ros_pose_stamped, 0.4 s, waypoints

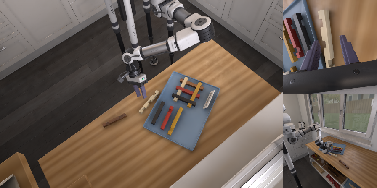R 523 -392 59, 55 -21 -81, -82 -29 -48, 38. Base. Camera 1024 -606 1092, -43 19 -88, 60 79 -13
pose: {position: {x: 0.5232, y: -0.3918, z: 0.0590}, orientation: {x: -0.748, y: 0.588, z: -0.295, w: 0.092}}
gripper: {position: 0.0381}
base: {forward: 0.0000, left: 0.0000, turn_left: 0.000}

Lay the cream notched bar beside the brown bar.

pose: {position: {x: 0.5307, y: -0.3610, z: 0.0492}, orientation: {x: -0.747, y: 0.578, z: -0.284, w: -0.164}}
base: {forward: 0.0000, left: -0.0001, turn_left: 0.000}
